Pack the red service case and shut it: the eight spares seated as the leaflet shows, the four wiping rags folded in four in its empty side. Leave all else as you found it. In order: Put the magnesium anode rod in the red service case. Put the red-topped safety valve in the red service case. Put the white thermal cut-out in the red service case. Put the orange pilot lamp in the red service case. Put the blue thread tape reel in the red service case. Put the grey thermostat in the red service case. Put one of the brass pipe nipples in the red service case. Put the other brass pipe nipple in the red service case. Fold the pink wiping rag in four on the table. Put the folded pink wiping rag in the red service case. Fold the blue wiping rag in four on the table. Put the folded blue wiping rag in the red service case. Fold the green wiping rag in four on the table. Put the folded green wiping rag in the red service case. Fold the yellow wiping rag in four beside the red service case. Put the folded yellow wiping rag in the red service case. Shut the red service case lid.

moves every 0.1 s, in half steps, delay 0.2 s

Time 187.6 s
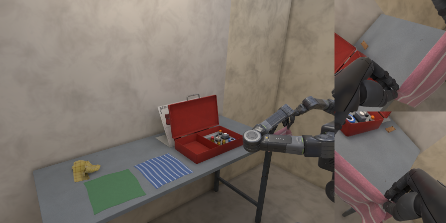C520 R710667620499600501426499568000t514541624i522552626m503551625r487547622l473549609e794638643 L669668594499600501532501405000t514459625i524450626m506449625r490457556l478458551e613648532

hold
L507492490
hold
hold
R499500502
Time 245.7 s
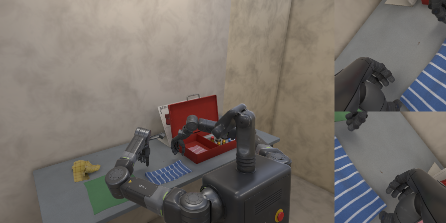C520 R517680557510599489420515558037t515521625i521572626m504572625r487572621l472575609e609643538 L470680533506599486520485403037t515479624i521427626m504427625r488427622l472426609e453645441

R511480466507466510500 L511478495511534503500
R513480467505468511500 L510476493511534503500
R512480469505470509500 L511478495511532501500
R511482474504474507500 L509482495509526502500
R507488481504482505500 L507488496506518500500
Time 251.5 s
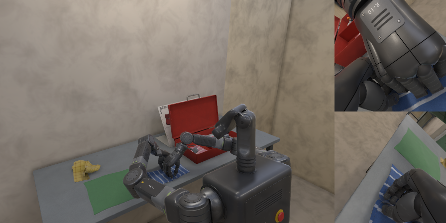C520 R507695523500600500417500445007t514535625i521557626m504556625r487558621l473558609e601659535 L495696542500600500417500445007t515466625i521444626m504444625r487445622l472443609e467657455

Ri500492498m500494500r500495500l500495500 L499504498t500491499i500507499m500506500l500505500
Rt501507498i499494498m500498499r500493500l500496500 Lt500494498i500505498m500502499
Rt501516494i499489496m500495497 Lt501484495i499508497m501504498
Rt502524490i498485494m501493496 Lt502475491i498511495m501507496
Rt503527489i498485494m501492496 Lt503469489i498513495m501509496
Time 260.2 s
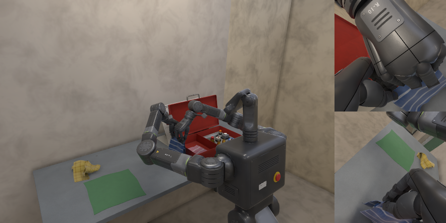C520 R523661558500600500418500443000t515539625i521551626m504550626r487547622l472549609e611641589 L510661577500600500418500443000t514462626i519447626m504448627r487453622l472451609e477644496

hold
hold
hold
hold
hold
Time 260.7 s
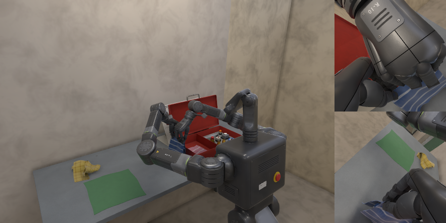C520 R523661558500600500418500443000t515539625i521551626m504550626r487547622l472549609e611641589 L510661577500600500418500443000t514462626i519447626m504448627r487453622l472451609e477644496

hold
hold
hold
hold
R510504505 L510504505
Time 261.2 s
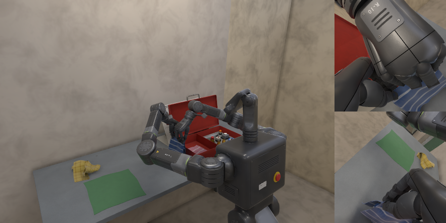C520 R523661558500600500418500443000t515539625i521551626m504550626r487547622l472549609e611641589 L510661577500600500418500443000t514462626i519447626m504448627r487453622l472451609e477644496

R520510511500502500500 L520510513500502500500
R531518520 L531518520
R536522525 L536520525500502500500
R539524526500502500500 L541524526
R541522526 L541524526
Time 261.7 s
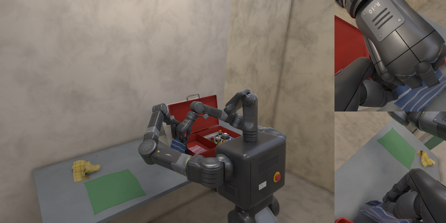C520 R526663561500600500417500444000t515539625i521551626m504550626r487547622l472549609e615642590 L513663579500600500417500444000t514462626i519447626m504448627r487453622l472451609e479644498

R540520524 L541522526
R542522523 L540520524
R540522524 L540522524
R540522524 L542522523
R540522524 L541522526
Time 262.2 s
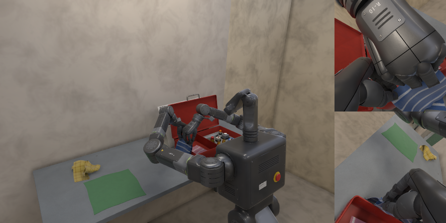C520 R535669567500600500417500445000t515539625i521551626m504550626r487547622l472549609e625647592 L523669586500600500417500444000t514462626i519447626m504448627r487453622l472451609e484647505

R540522524 L540522524
R540520524e544508500 L540522524e528502523
R538520524e544508500 L538522524
R538522524e543510498 L538520524
R538526522e541514496 L540524522
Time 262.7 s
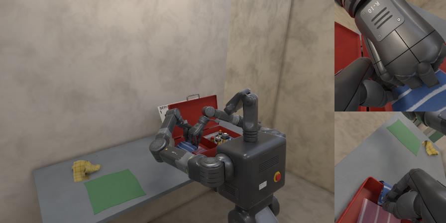C520 R546675574500600500417500445000t515539625i521551626m504550626r487547622l472549609e636651592 L534676593500600500417500444000t514462626i519447626m504448627r487453622l472451609e491649510

R538524522 L538524522
R538528522 L538528522
R538526522 L538526522
R537526520 L537526520
R535524521 L535526521e533496520
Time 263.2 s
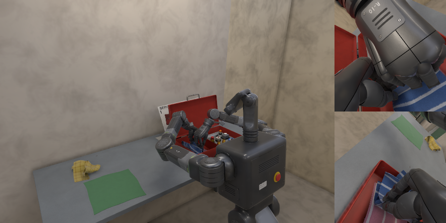C520 R556682581500600500417500445000t515539625i521551626m504550626r487547622l472549609e647654591 L544683599500600500417500444000t514462626i519447626m504448627r487453622l472451609e498651516

R533526522 L535526521e533488520
R528520517 L528520517e526486517
R520516511 L520514511e520494513
R509506504 L507506504
hold
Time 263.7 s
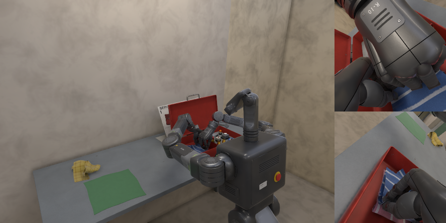C520 R564689586500600500417500445000t515539625i521551626m504550626r487547622l472549609e655656589 L552689605500600500417500445000t514462626i519447626m504448627r487453622l472451609e506650521

R501498496
hold
L501498498
R499498498
hold
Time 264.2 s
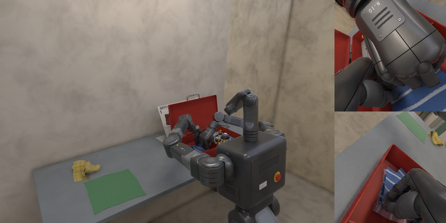C520 R565689587500600500417500445000t515539625i521551626m504550626r487547622l472549609e657657589 L553690605500600500417500444000t514462626i519447626m504448627r487453622l472451609e507650521

hold
L499498496
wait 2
R494486493 L494486493e496484501
R489472491 L487472491e489472497
R481456485501500502500 L479456485501502502500e481466493
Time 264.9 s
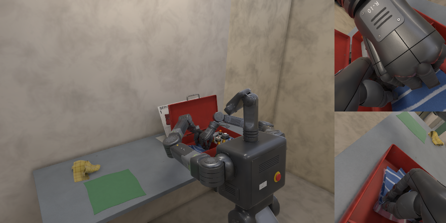C520 R565689587500600500417500445000t515539625i521551626m504550626r487547622l472549609e657657589 L553690605500600500417500444000t514462626i519447626m504448627r487453622l472451609e507650521

R476450482 L475452480e479472492
R473446479 L473446479
R473446479 L474444481
R473446479 L471446479
R474448481 L471448479
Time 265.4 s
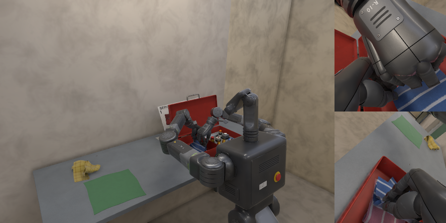C520 R559679583500600500417500445000t515539625i521551626m504550626r487547622l472549609e652653590 L547680602499600500416499445000t514462626i519447626m504448627r487453622l472451609e502643519

R472448481 L473448479
R474448481 L474446481
R473446479 L474446481
R475446480e466468504 L475446480
R475446480e466466504 L475444480
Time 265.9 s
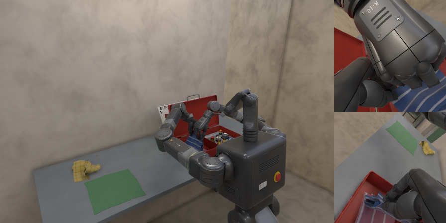C520 R553666579500600500417500445000t515539625i521551626m504550626r487547622l472549609e643648592 L541667598499600500416499445000t514462626i519447626m504448627r487453622l472451609e497637516

R475446480e465468502 L475446480e488470489
R475446480e463470500 L475446480e490468488
R476446482 L474446483
R481456485 L481456485
R486470489 L486470487
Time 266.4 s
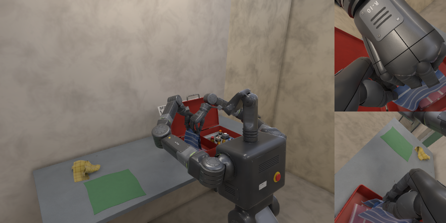C520 R547653575500600500417500445000t515539625i521551626m504550626r487547622l472549609e634640593 L534654594499600500416499445000t514462626i519447626m504448627r487453622l472451609e493630513

R491482492 L493484492
hold
L499496498
hold
R501498498
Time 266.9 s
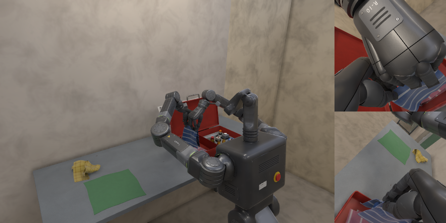C520 R544648573500600500417500445000t515539625i521551626m504550626r487547622l472549609e630636593 L532649592499600500416499445000t514462626i519447626m504448627r487453622l472451609e493627511

B499501500
B494507500
B486517500
B477529499
B469539499
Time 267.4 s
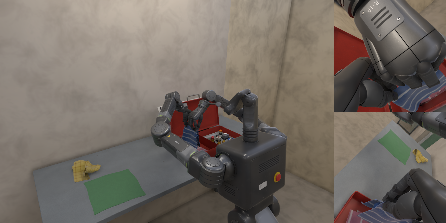C520 R544648572499600499417499445000t515539625i521551626m504550626r487547622l472549609e630636592 L532649591499600499416499445000t514462626i519447626m504448627r487453622l472451609e492627510

B463546499
L500498494 B460549499
B462547499
B465543499
B471536499
